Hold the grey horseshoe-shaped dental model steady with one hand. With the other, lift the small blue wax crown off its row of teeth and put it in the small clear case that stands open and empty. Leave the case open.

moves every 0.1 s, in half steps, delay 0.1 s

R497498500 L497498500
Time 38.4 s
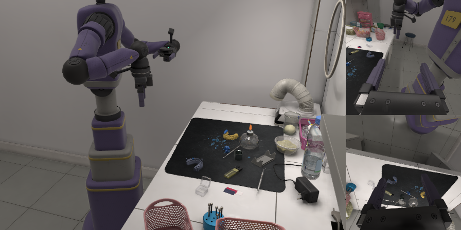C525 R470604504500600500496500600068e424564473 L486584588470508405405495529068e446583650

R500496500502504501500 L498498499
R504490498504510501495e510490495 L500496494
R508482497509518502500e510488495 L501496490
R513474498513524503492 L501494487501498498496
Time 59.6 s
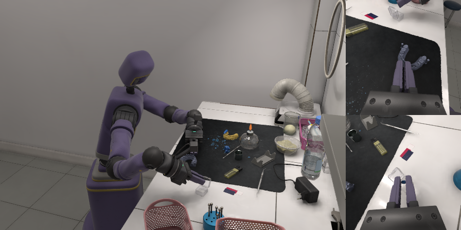C525 R521649445581557513516500401009e447652471 L517655495494541409400500507004e495653585

hold
hold
R497506503
R497512503
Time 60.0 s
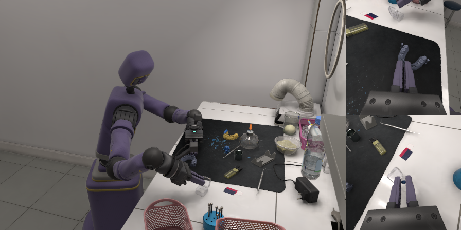C525 R521650445581557513516500401009e447652471 L517655495494541409400500507004e495653585

R497516503
R497518503500498500500
R497516503
R499510502500500500504
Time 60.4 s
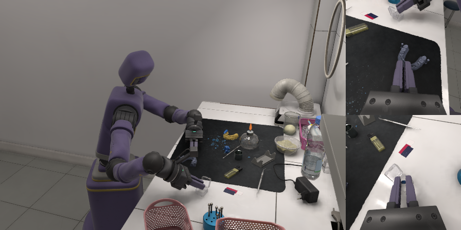C525 R521654445581557514517500401009e447654472 L517655495494541409400500507004e495653585

R497504503
R497500503
hold
hold
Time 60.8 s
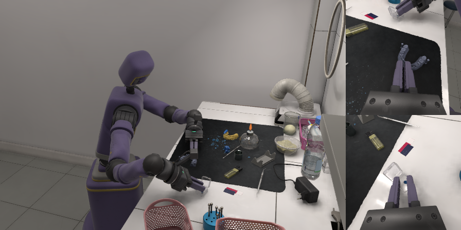C525 R521655445581557514517500401013e447655472 L517655495494541409400500507004e495653585

hold
hold
R497494503 L497498503500500500510
R497490503 L496498505500500500506e503492500
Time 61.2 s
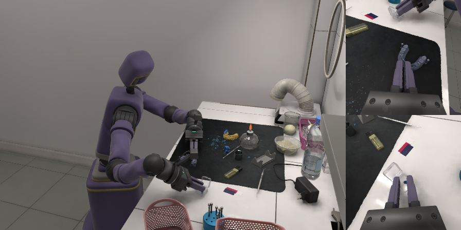C525 R521655445581557514517500401013e447655472 L517655495494541409400500507004e495653585

R497484503 L496496505
R497480503
R497474503 L498496506
R496466502500500500505 L496494507
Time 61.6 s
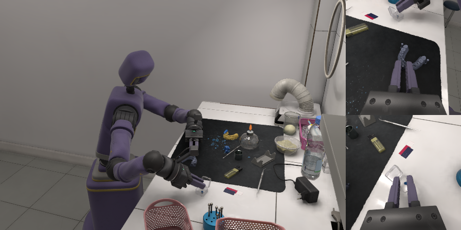C525 R521652445581557514517500401013e447654472 L517655495493541409400500507009e495653586

R492458503 L496490510
R487454502500500500511 L498484514500500500508
R479456500 L497468519
R472462499498500499505 L497456524500500500517
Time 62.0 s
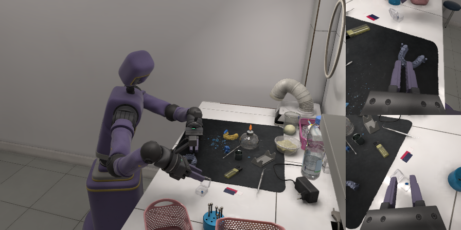C525 R519643445581557514517500401024e448649471 L517652497493541409400500507009e496652588

R472470499 L499450526
R479478500 L499450523500500500504
R484486500 L498462517
R489490501 L496478510
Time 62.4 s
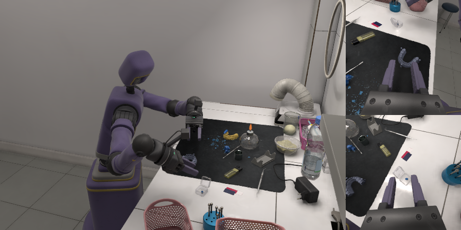C525 R514637444581557513517500401029e448647470 L518642502494541409400500507030e498648590

L496488505
hold
hold
hold
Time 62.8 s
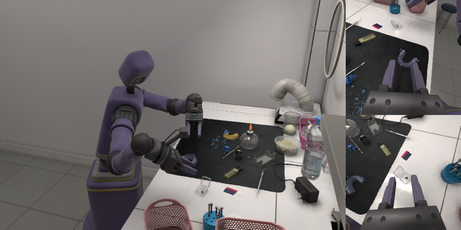C525 R514636444581557513517500401029e448646470 L518640503494541409400500507030e499646591

hold
hold
L497500503
hold
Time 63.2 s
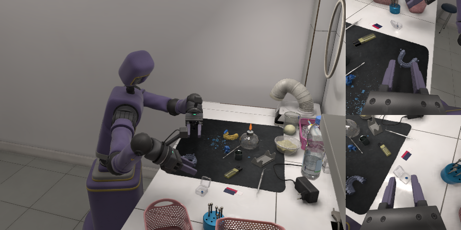C525 R514636444581557513517500401029e448646470 L518640503494541409400500507030e499646591

hold
hold
hold
hold
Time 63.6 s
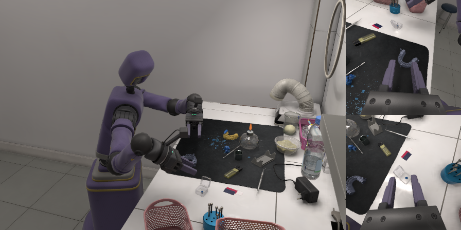C525 R514636444581557513517500401029e448646470 L518640503494541409400500507030e499646591

hold
hold
hold
hold
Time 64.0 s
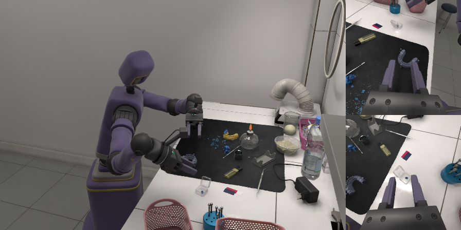C525 R514636444581557513517500401029e448646470 L518640503494541409400500507030e499646591

hold
hold
hold
hold
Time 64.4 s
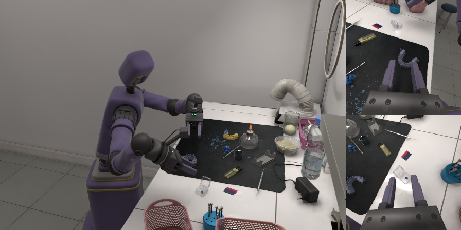C525 R514636444581557513517500401029e448646470 L518640503494541409400500507030e499646591

hold
hold
hold
hold
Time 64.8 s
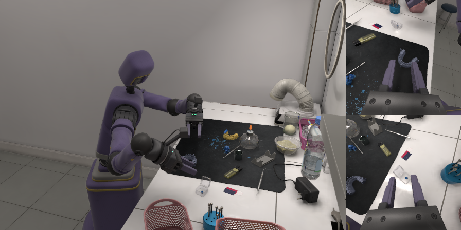C525 R514636444581557513517500401029e448646470 L518640503494541409400500507030e499646591

done
